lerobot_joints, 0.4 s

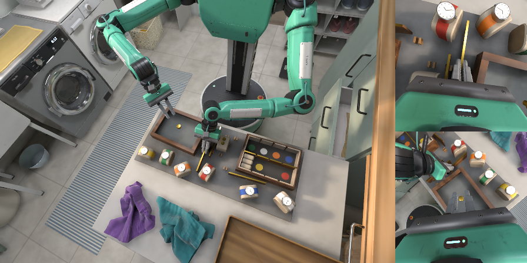R joints 79 47 -80 108 -98 57 2, 628 -112 197, 32 51 -80, 85 -53 0, 18. L joints 53 21 -67 94 -154 83 64, 680 59 41, 56 1 -83, 3 -100 0, 4. Torso joints 593. Camera 945 240 884, -36 -27 -89, -39 91 -12
{"right_j1.pos": 78.8, "right_j2.pos": 46.7, "right_j3.pos": -79.8, "right_j4.pos": 107.5, "right_j5.pos": -98.2, "right_j6.pos": 56.8, "right_j7.pos": 1.9, "right_grip.pos": 16, "left_j1.pos": 53.2, "left_j2.pos": 21.2, "left_j3.pos": -67.2, "left_j4.pos": 93.8, "left_j5.pos": -154.3, "left_j6.pos": 83.2, "left_j7.pos": 64.2, "left_grip.pos": 3, "t1.pos": 593.0}

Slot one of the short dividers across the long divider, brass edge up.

{"right_j1.pos": 78.8, "right_j2.pos": 46.7, "right_j3.pos": -79.8, "right_j4.pos": 107.5, "right_j5.pos": -98.2, "right_j6.pos": 56.8, "right_j7.pos": 1.9, "right_grip.pos": 16, "left_j1.pos": 54.7, "left_j2.pos": 21.2, "left_j3.pos": -66.3, "left_j4.pos": 95.1, "left_j5.pos": -152.9, "left_j6.pos": 85.4, "left_j7.pos": 63.8, "left_grip.pos": 0, "t1.pos": 593.0}
